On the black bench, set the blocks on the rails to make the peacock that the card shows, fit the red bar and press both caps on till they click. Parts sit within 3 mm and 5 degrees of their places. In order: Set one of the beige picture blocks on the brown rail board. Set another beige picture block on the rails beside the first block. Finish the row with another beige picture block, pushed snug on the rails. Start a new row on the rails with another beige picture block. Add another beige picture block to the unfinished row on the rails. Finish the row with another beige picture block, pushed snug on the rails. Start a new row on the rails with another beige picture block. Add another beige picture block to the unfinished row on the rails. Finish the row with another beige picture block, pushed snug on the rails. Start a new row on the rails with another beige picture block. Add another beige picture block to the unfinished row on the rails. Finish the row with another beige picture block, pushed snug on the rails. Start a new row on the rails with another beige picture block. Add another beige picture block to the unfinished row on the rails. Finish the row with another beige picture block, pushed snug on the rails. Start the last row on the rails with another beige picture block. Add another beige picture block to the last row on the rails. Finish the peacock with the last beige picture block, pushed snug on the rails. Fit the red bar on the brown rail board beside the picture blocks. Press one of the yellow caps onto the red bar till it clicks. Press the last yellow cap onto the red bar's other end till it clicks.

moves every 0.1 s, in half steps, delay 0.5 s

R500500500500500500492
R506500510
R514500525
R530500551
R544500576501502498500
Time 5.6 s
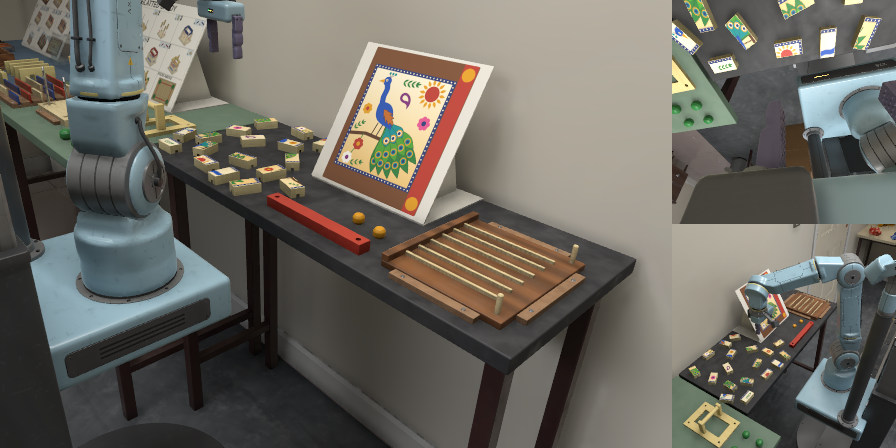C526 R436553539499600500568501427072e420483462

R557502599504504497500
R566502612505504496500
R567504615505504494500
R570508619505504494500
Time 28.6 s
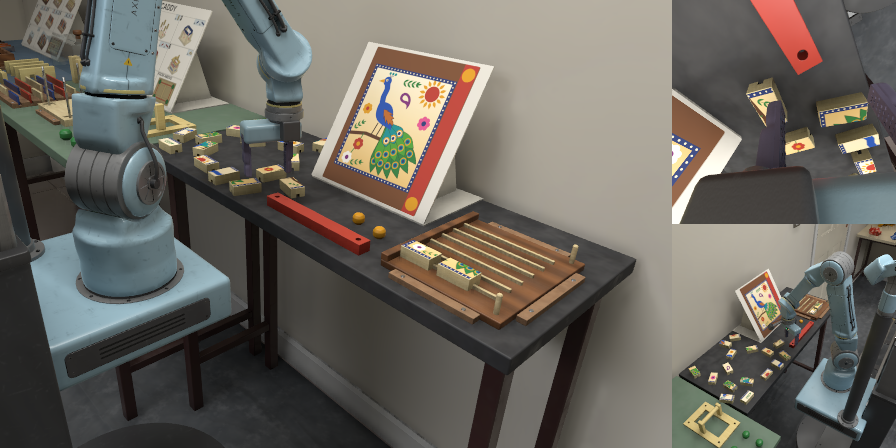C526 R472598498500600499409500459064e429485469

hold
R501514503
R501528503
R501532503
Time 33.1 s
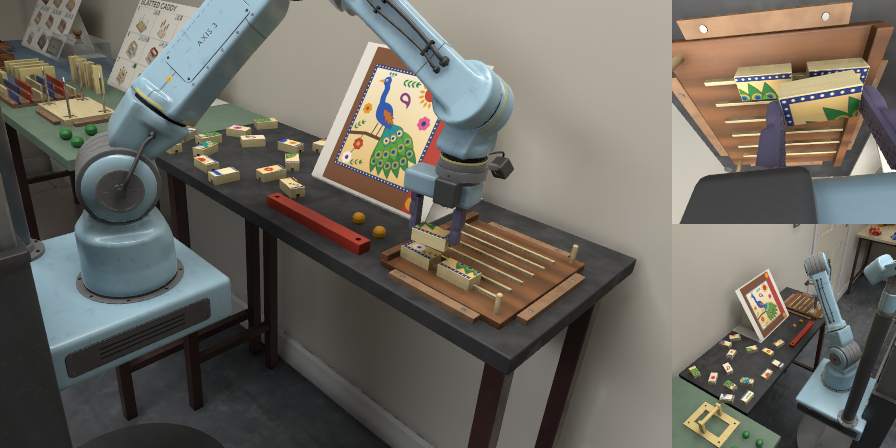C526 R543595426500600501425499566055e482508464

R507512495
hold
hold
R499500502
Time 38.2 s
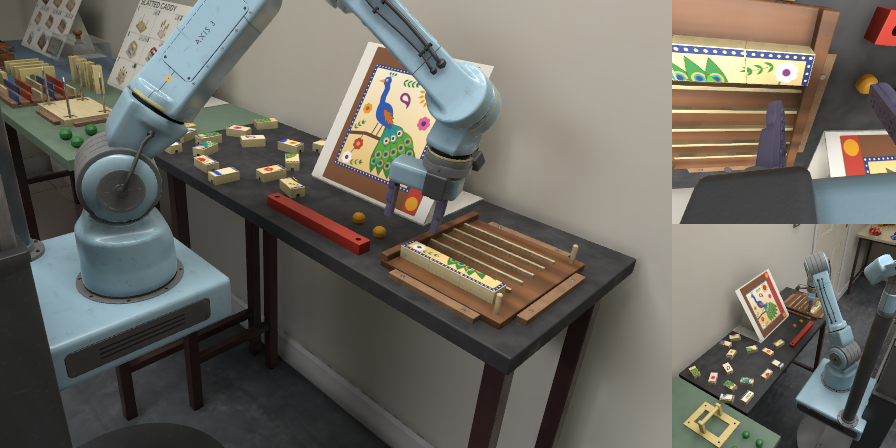C526 R533598445492600505410491543064e477505467

R421498610500448500500
R418498611501452503500
R416500612501452503500
R419502607500458500500
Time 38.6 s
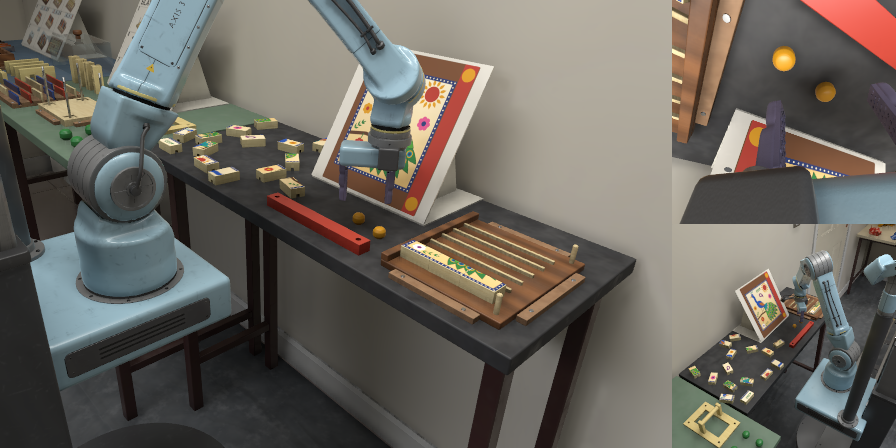C526 R517598469500600500400500504064e458495474

R416502607500462500500
R418504604500470500500
R423508598502478501500
R434514581502486501500
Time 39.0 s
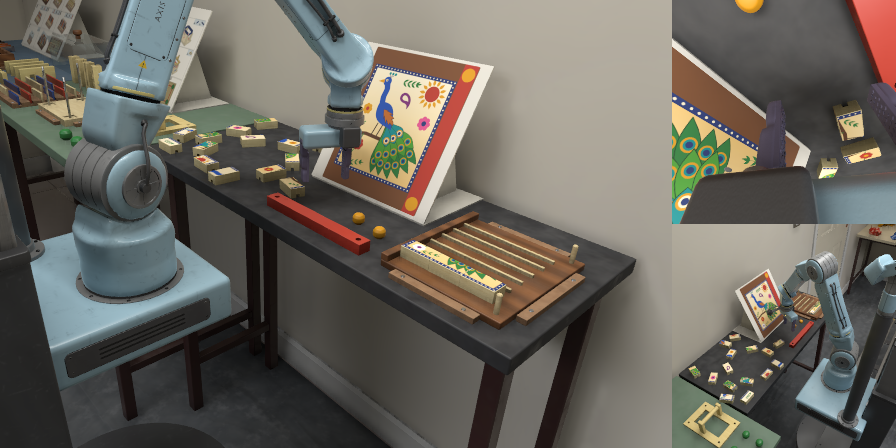C526 R499598493500600500406500466064e445491477

R447518565
R467522542
R486524520
R495516504
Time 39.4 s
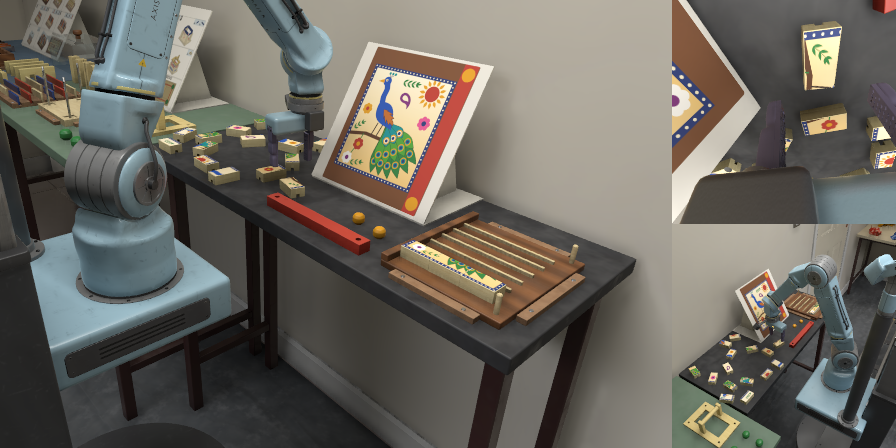C526 R481598516501600500418500443064e436490481

hold
hold
hold
R500512500
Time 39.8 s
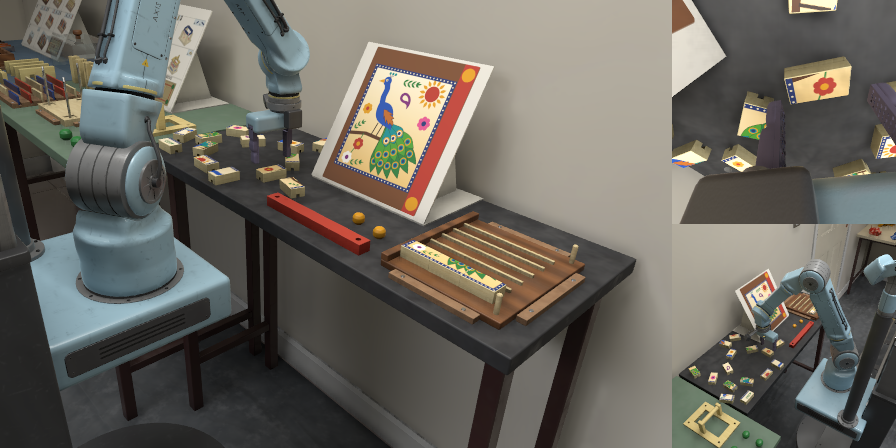C526 R472602528500600500420500439064e432492488

R500522500
R500528500
R500524500
R500514500
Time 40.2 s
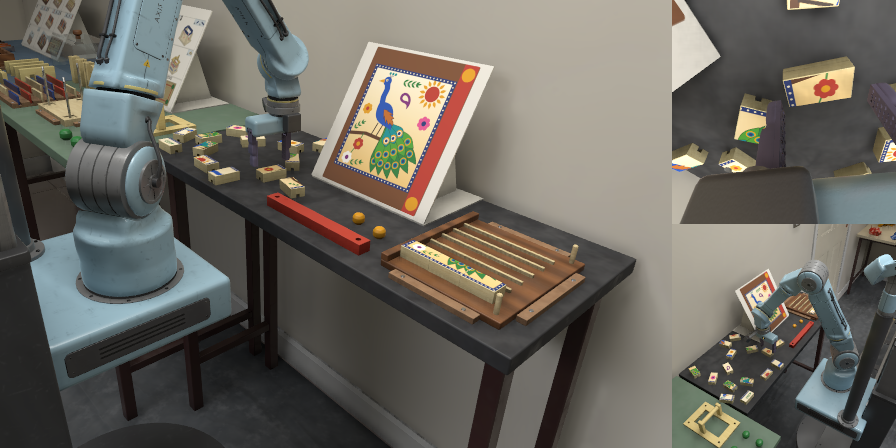C526 R471604528500600500420500439064e432493490

hold
R500500500
R500500500500500500460
R500500500500500500460
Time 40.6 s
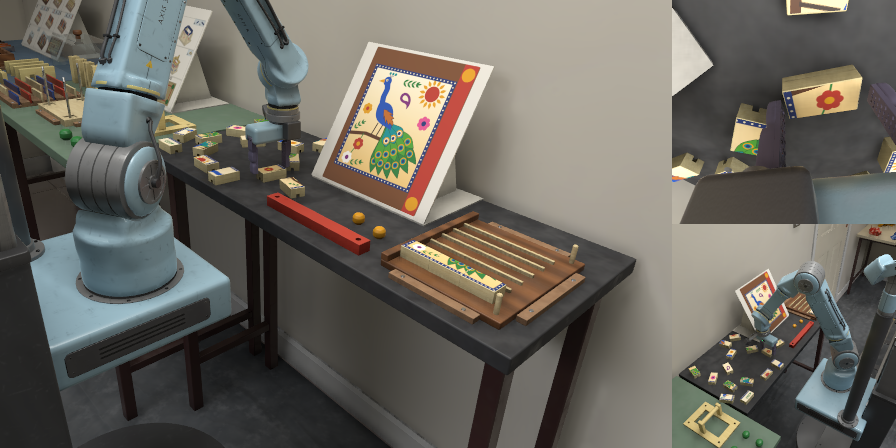C526 R471608528500600500420500439064e434495492

R500500500500500500460
R500500500500500500490
R500500500500500500490
R500500500500500500490
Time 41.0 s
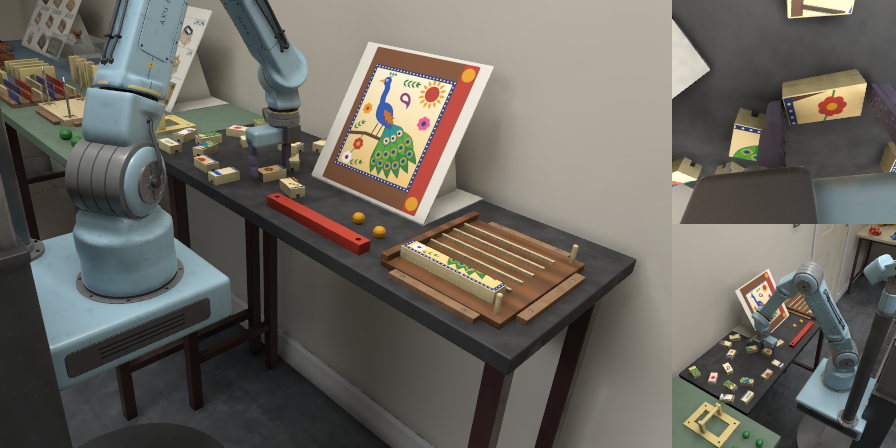C526 R471609528500600500420500439064e434495494

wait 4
R500484500
R503466499
R510452489500496500500
R524446474500490500500
R545454451500478500500
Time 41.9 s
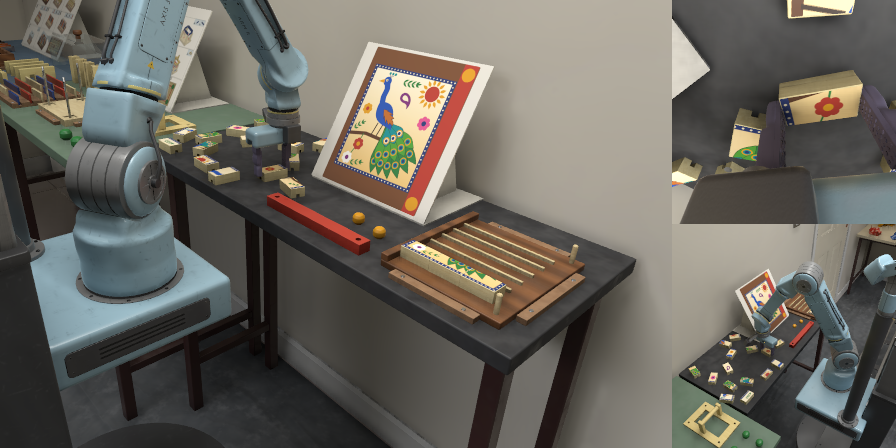C526 R471609528500600500420500440055e434495494

R563466429499464502500
R572482416499450502500
R575490410497440501500
R572498411498434499500
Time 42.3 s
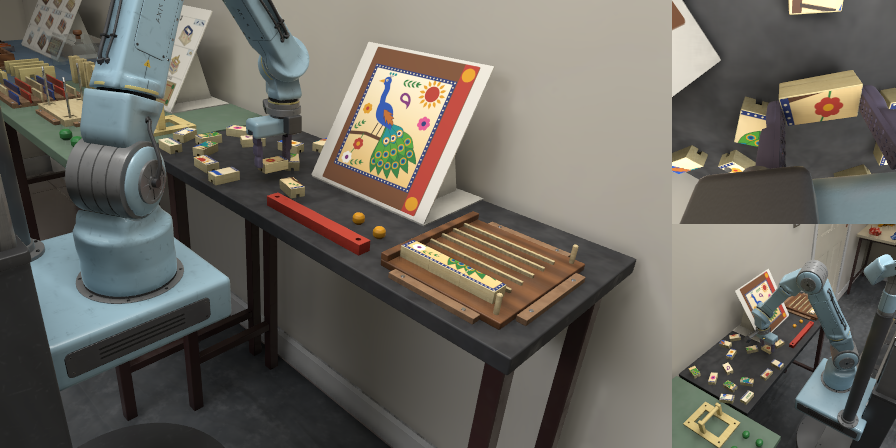C526 R472603527500600500421500438055e433493489

R568500416500430500500
R564500414500430500500
R563500411498428499500
R562500410500430500500
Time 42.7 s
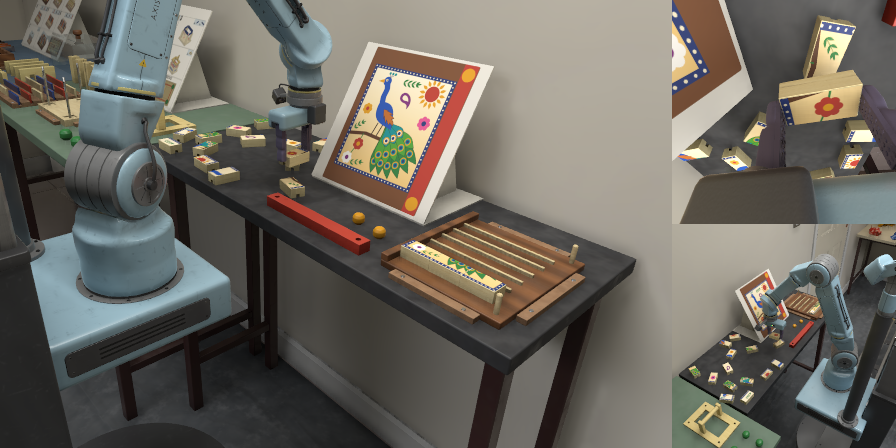C526 R484595513500600501439500420055e437489478

R562500410500432500500
R565502408500436500500
R570502403500438500500
R573502398500444500500
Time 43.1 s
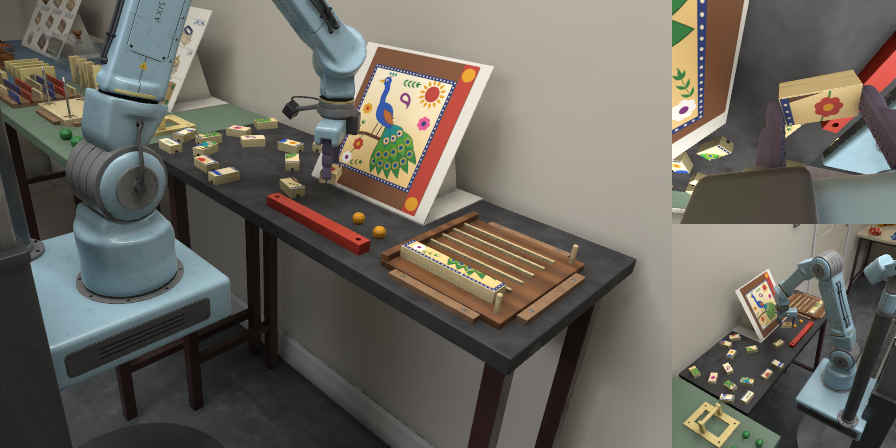C526 R499595495500600500486500401055e445489471

R574504399501452498500
R569508409501466498500
R561510425500482500500
R544514449
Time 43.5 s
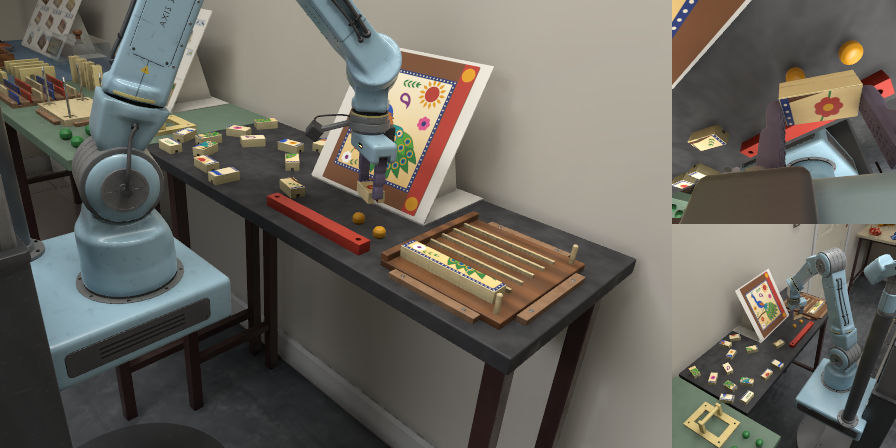C526 R513595475500600500536500407055e454491463

R525520473
R511518488
hold
hold
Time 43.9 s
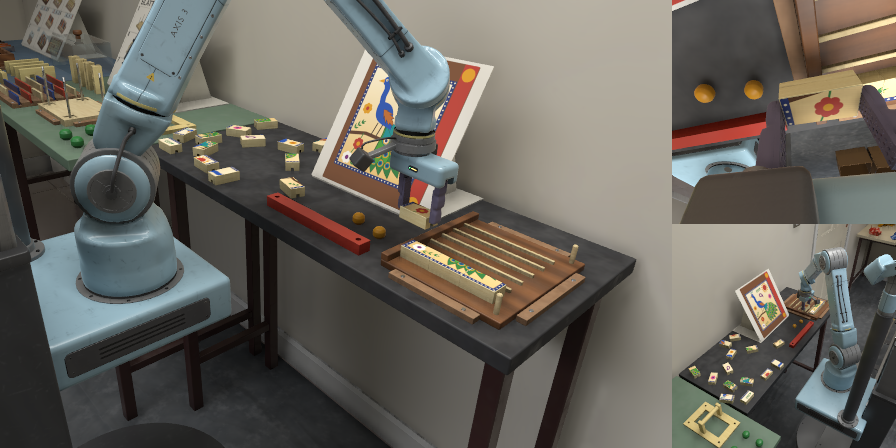C526 R529596454500600501566501425055e466495454

R500500500
hold
R500506500
R498514499
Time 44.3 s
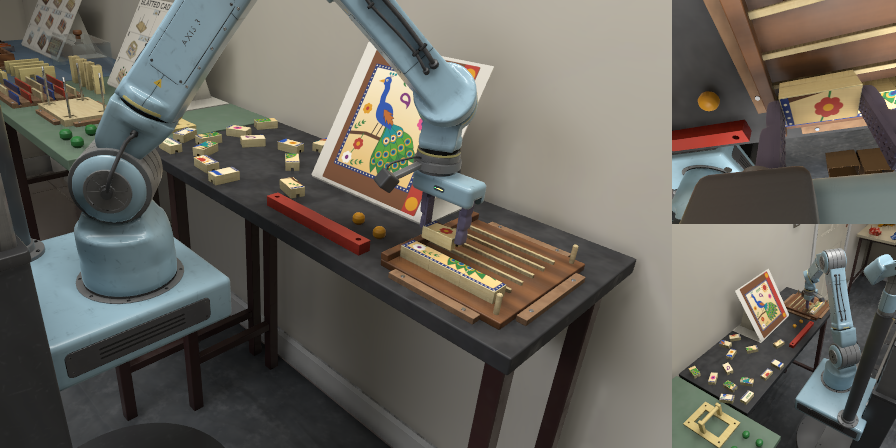C526 R535600446500600501568501427055e472499451

R498520499
R498518499
R498516499
R498514499
R500512500
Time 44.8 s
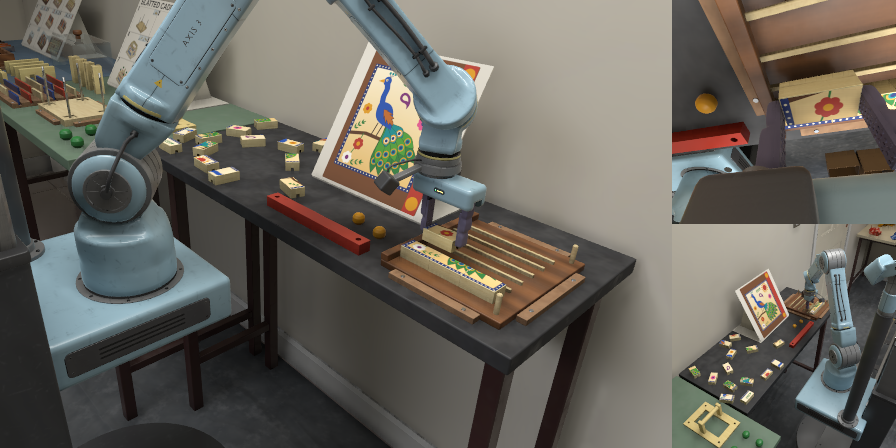C526 R535601446500600501568501427055e473499451

R500510500
R500506500500500500510
R500502500500500500509
hold
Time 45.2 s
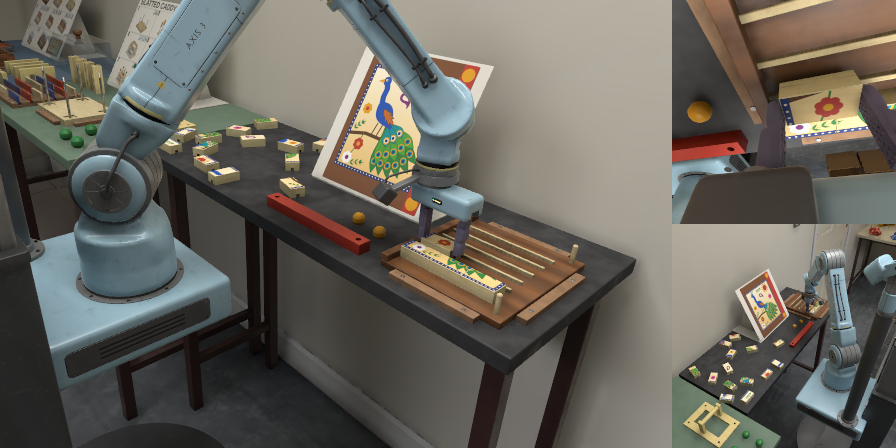C526 R535604446500600501568501427055e475500451

hold
hold
hold
R500484500
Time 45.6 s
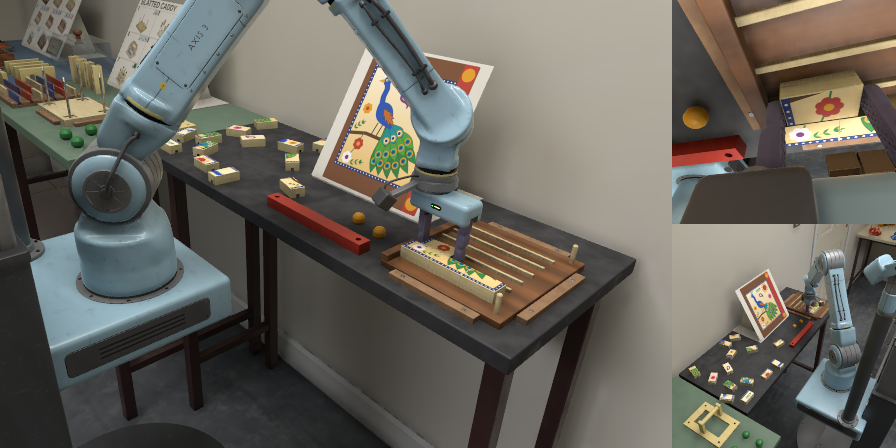C526 R535606446500600501568501427062e476501451

R498470504
R483466520
R467470542
R447474567
R434484585
R423492598500500500500
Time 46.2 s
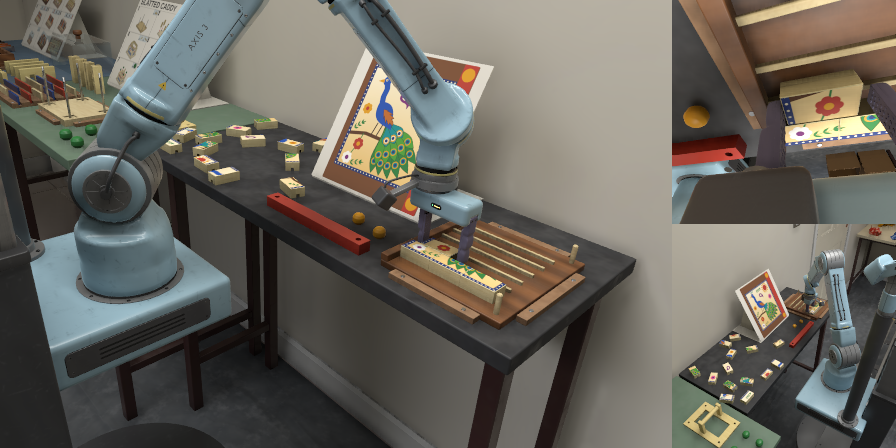C526 R535605446500600501568501427064e475501451

R422496599
R420500603
R423500602
R427500599500498500500
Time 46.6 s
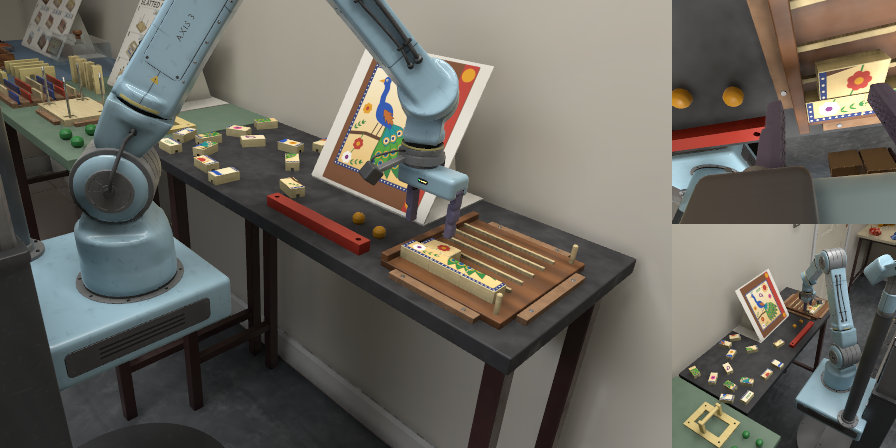C526 R529598454500600501568500427064e467496454

R426500601500496500500
R422500604499488502500
R422500604499480502500
R427500599500472500500
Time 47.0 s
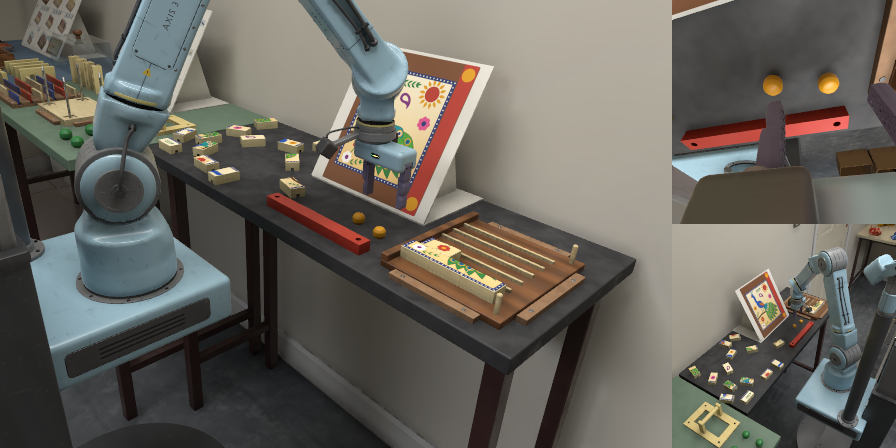C526 R511597476500600501568500427064e455491462

R428500600500468500500
R428500600502464501500
R429500603502460501500
R434500603500458500500
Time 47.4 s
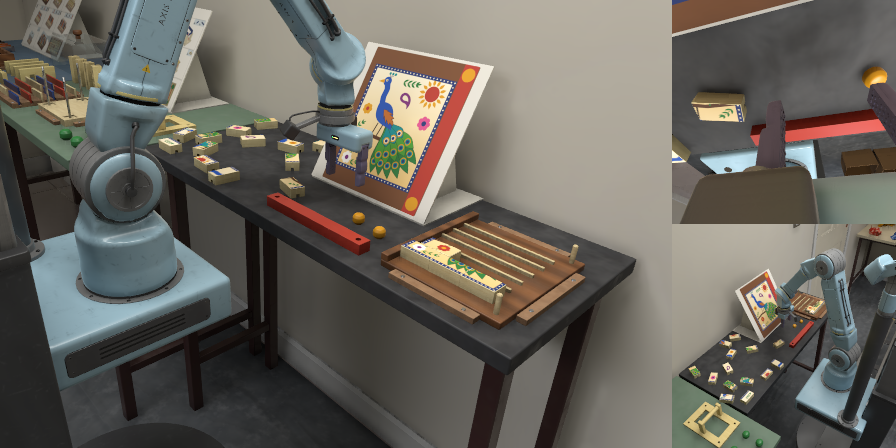C526 R495597498500600500571500430064e447489468

R438502603500456500500
R441502602501454503500
R444500606502454501500
R448500606500456500500
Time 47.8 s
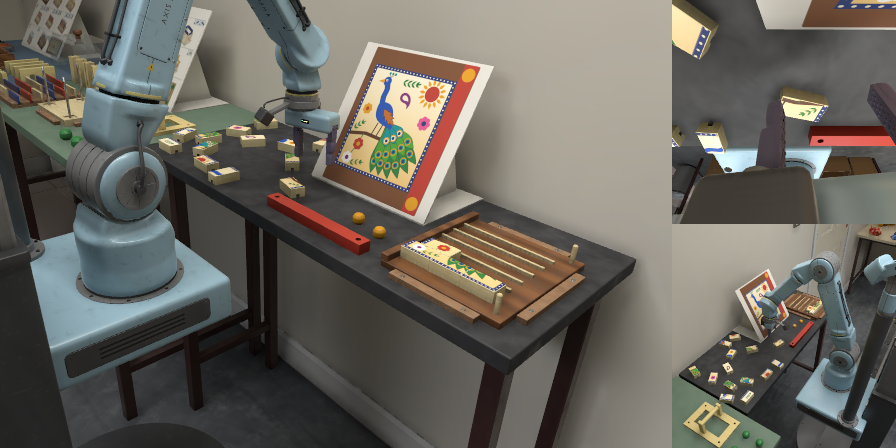C526 R479597519500600500585500448064e442490476

R452502606500456500500
R458502609502458501500
R461502611502460501500
R466502611500464500500
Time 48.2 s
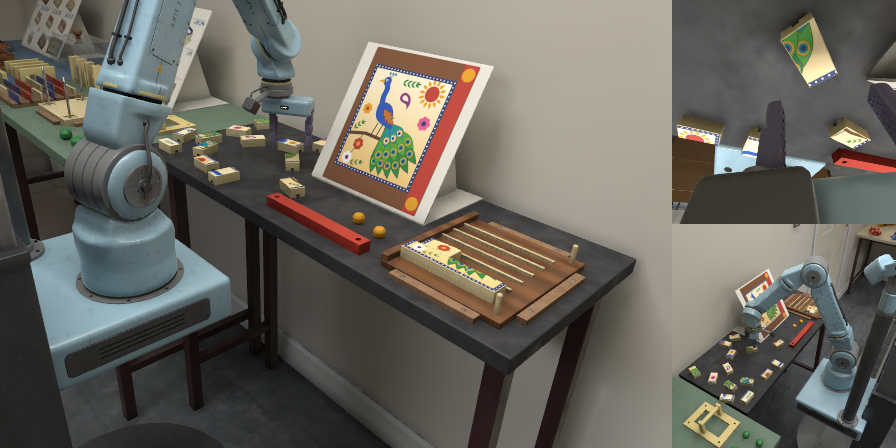C526 R465597542500600500598500479064e441493486

R469504612500468500500
R474506612502474501500
R477510614502480501500
R483514599500488500500
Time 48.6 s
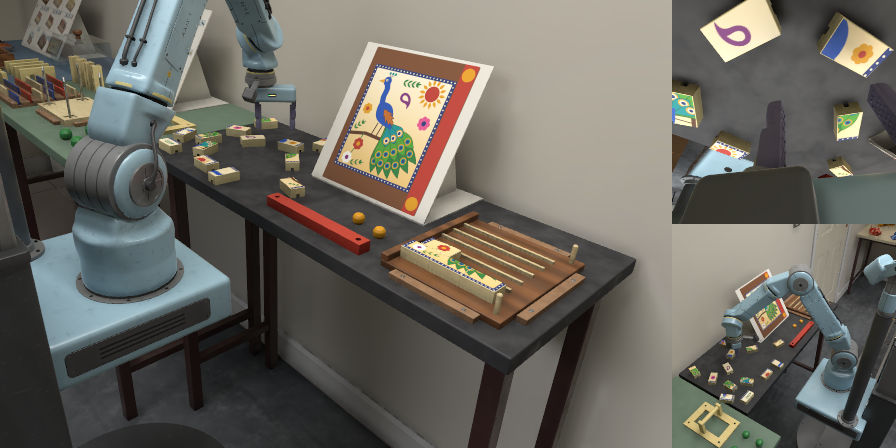C526 R455597565500600500599500512064e442501500

R488520581
R494524551
R499524524
R501514507
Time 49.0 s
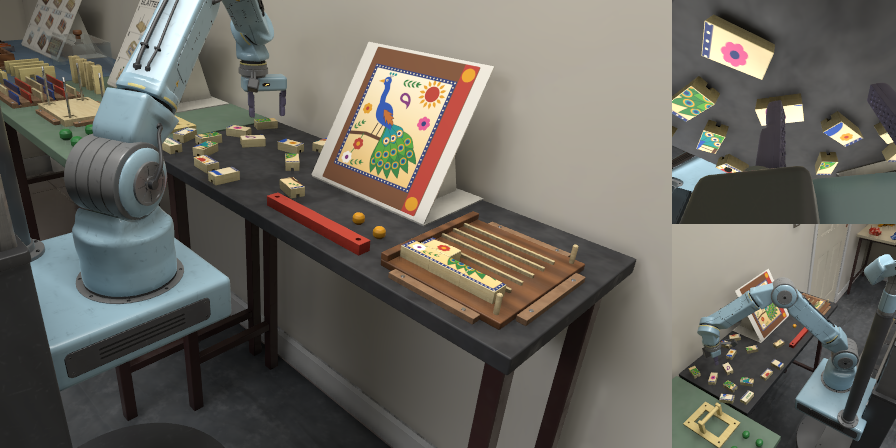C526 R448598589500600499593500536064e442514516

hold
hold
hold
R502510501
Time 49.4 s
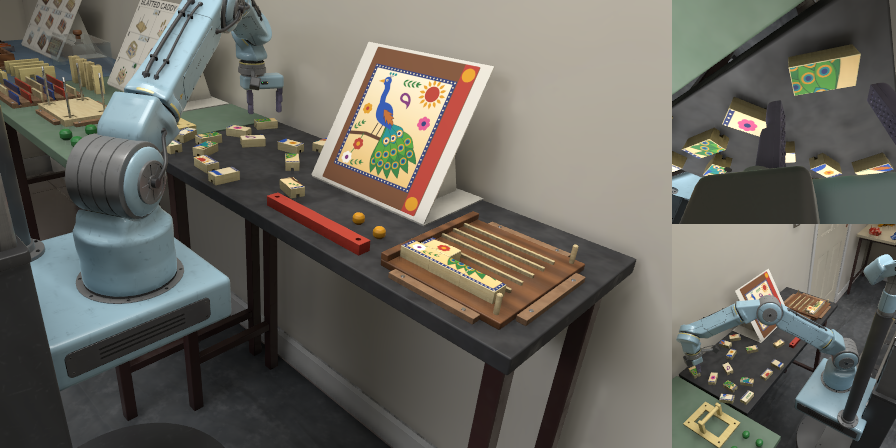C526 R445602607500600499591501542064e439529530

R504518502502502501500
R504526500
R503524499
R500516500
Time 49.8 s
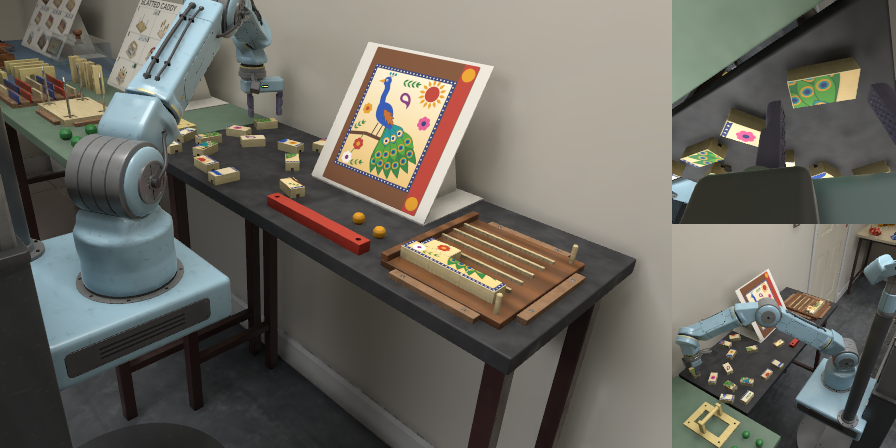C526 R445604608500600499591500541064e439531531

hold
hold
R500500500500500500460
R500500500500500500460
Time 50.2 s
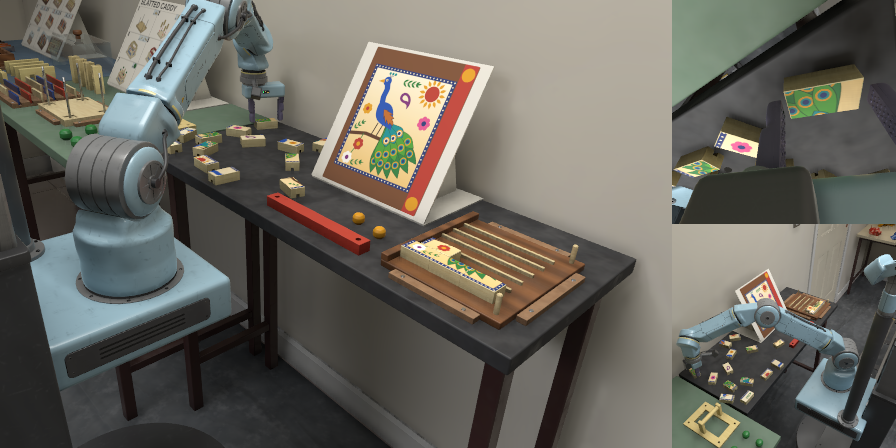C526 R446608608499600500591501540064e440532531

R500500500500500500460
R500500500500500500460
R500500500500500500490
R500500500500500500490
R500500500500500500490
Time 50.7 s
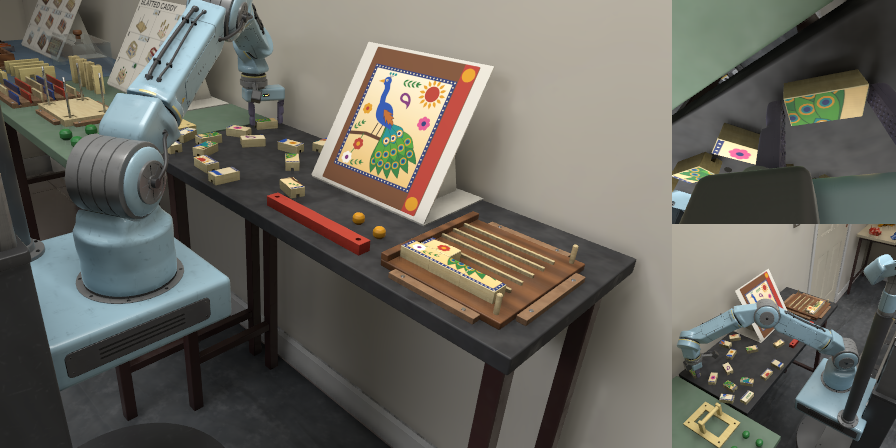C526 R446609608499600500591500540064e440533531

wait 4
R500482500
R501464498
R504450484
R508448463500506500500
R514454433500522500500
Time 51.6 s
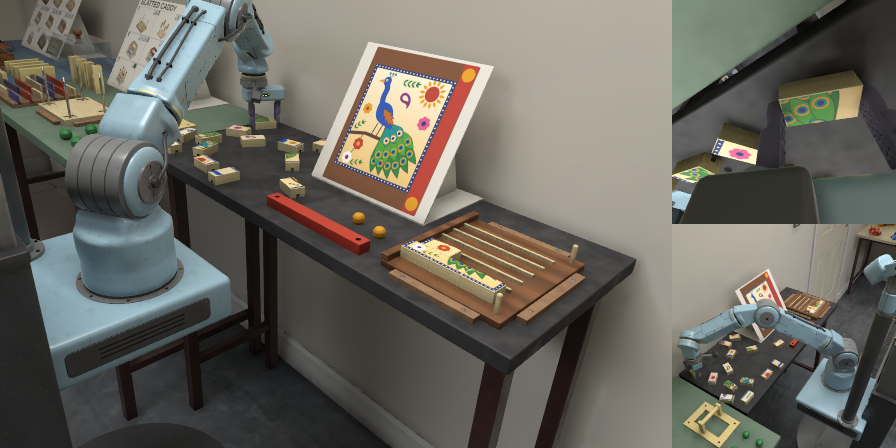C526 R446609608499600500591500540055e440533531

R521464407498538499500
R529480391498552499500
R532492388500562500500
R539496389500570500500
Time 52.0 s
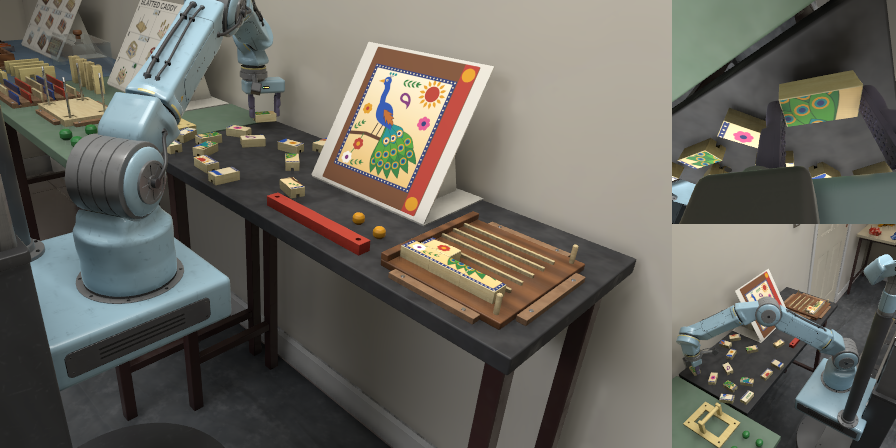C526 R446603607499600500591500541055e440529529

R541498393498576499500
R547500398498584499500
R551498400498588499500
R557498401499592502500
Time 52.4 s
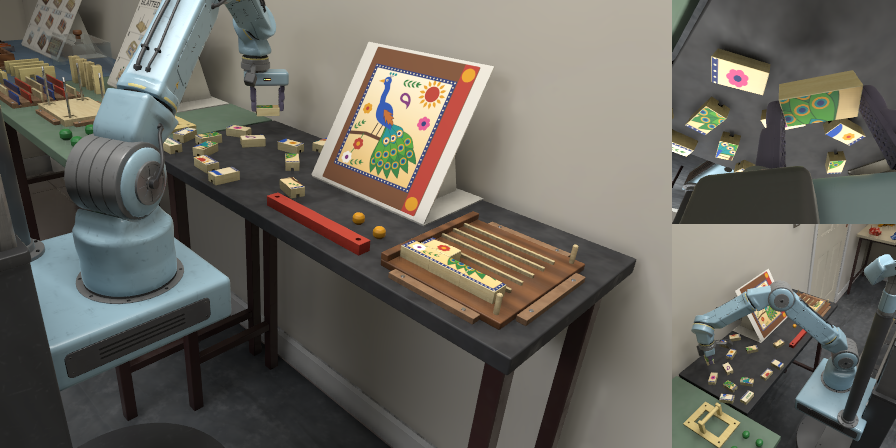C526 R450595589500600500599500516055e441512515

R560500405500592500500
R564500405498592499500
R564498405498590499500
R568498407498590499500
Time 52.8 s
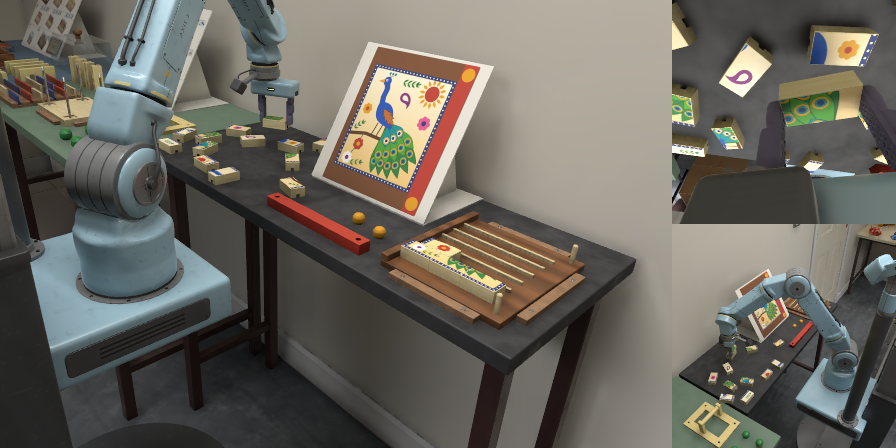C526 R459595566500600501592500460055e439500501

R569500405500590500500
R571500401500590500500
R572500400500590500500
R572500395498592499500
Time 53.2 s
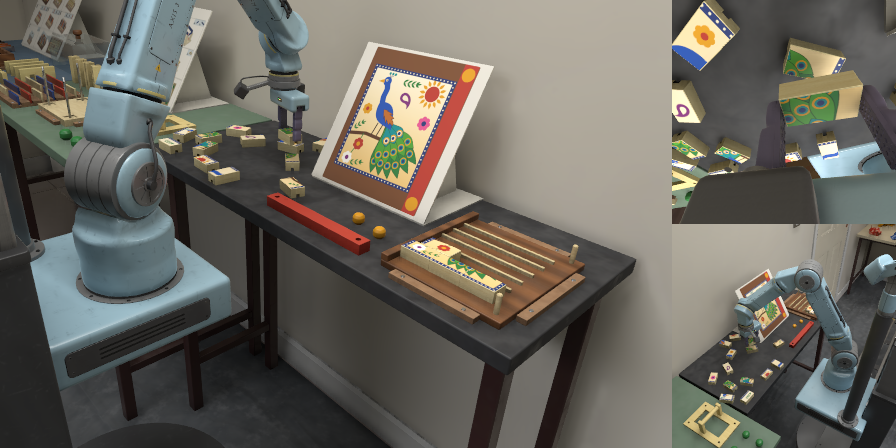C526 R472595544500600500544500410055e438494490

R573498392498590499500
R574498387500592500500
R573500384500592500500
R572500382500590500500
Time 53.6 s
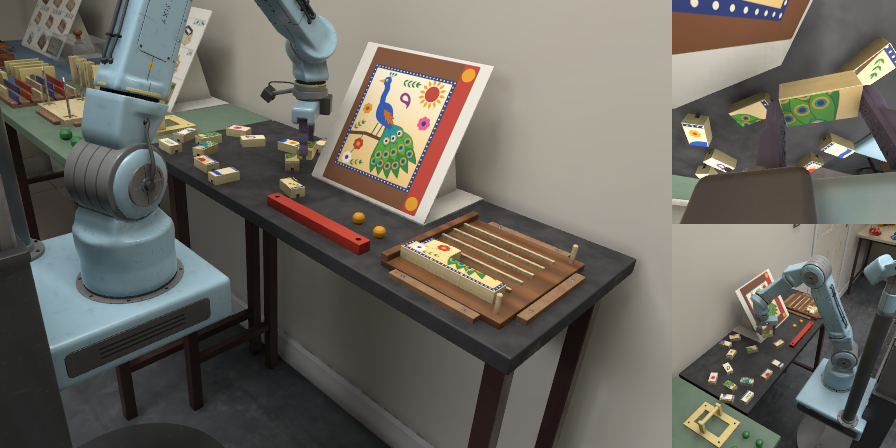C526 R487595524500600500477500403055e440492483

R575500376500590500500
R575502375500588500500
R574502378501584498500
R575500379501580498500
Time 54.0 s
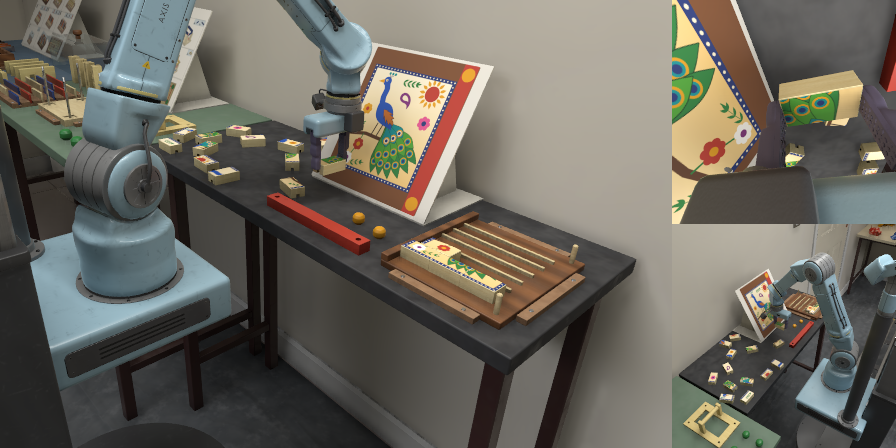C526 R502595500500600500420500440055e445492479

R574500381501574498500
R576502386500566500500
R578502392498554499500
R581504400498540499500
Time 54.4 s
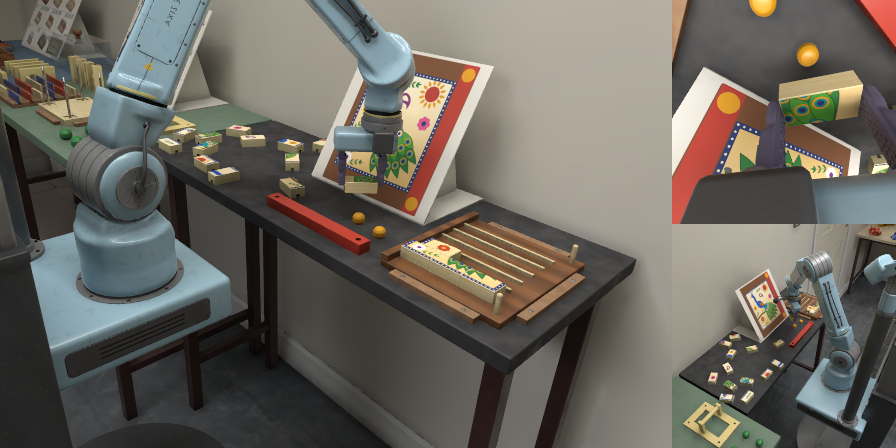C526 R518595474499600501400499503055e455495477

R581508404501528498500
R572512420501512498500
R561514439
R539520468
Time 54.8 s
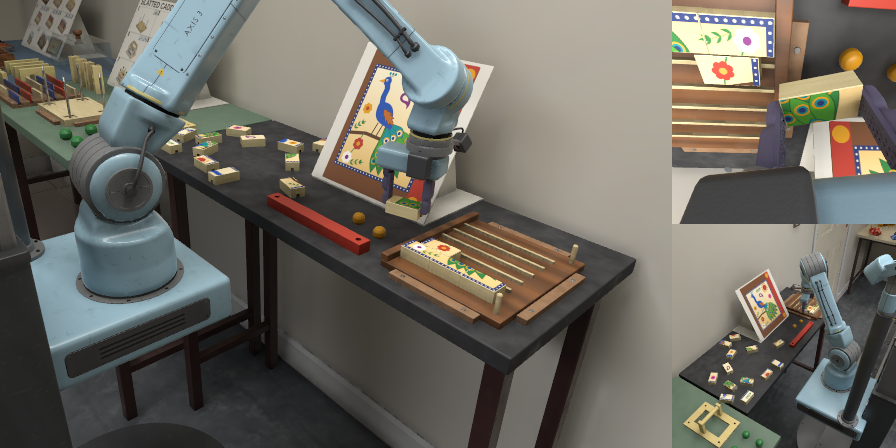C526 R535595449500600502418499557055e471502474

R522522484
R507514495
hold
hold
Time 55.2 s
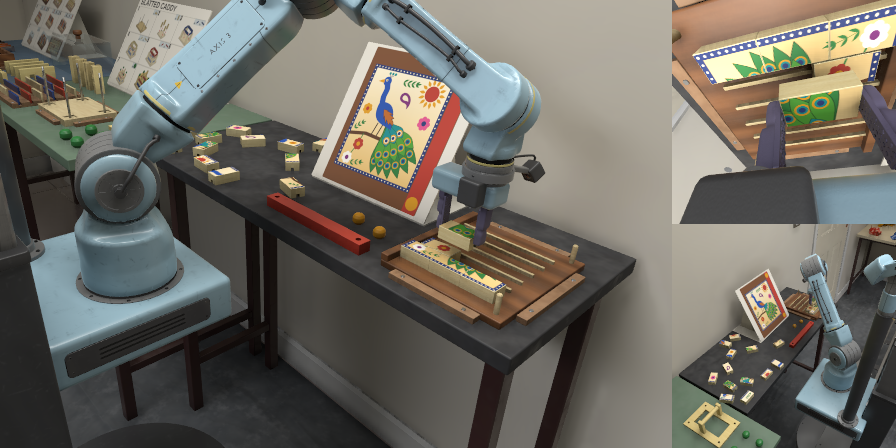C526 R552596428501600502432499574055e488514466

hold
R499508502
R499518502
R498522499
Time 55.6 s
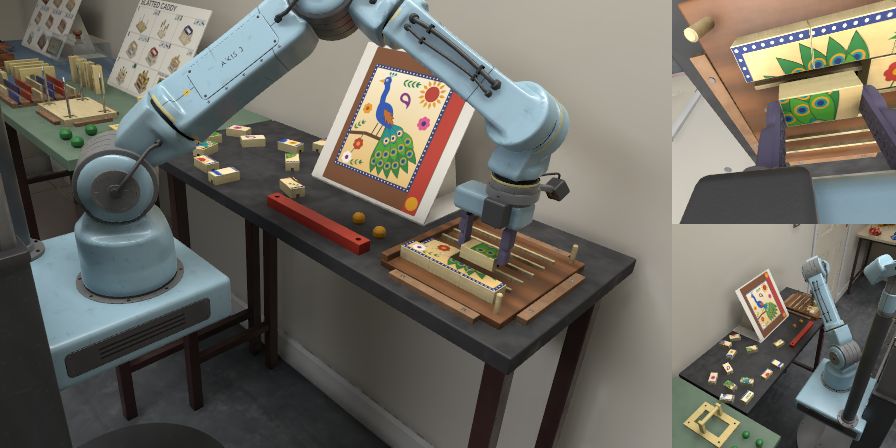C526 R557600423501600502432500573055e493519462

R498518499500502500500
R498514499
R500512500
R495510504
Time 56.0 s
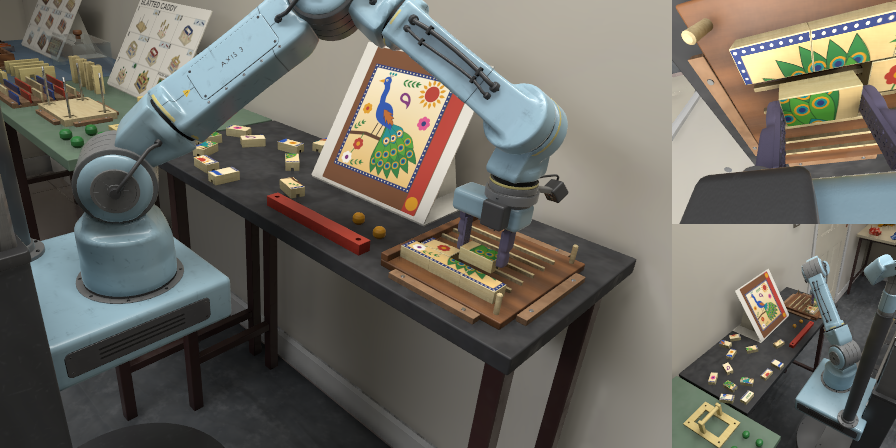C526 R557601423501600502432500573055e493519462

R491506509
R490502511
R491502509500500500510
R495502506500500500503
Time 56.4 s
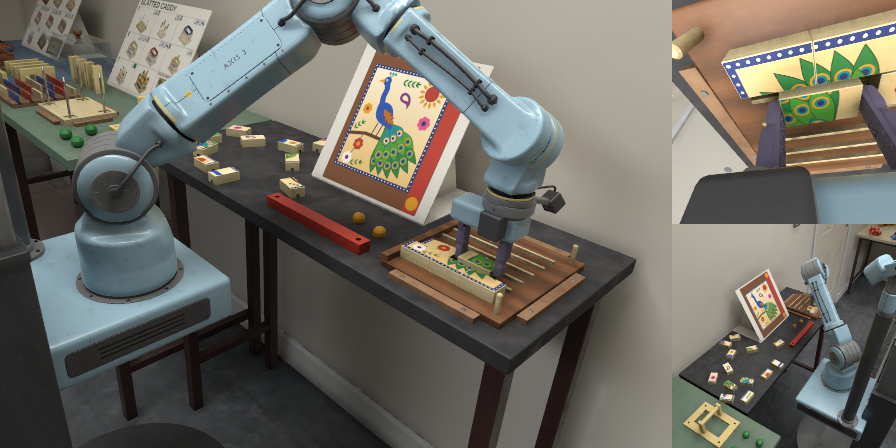C526 R557605423501600502432500574055e495520463

hold
hold
hold
hold
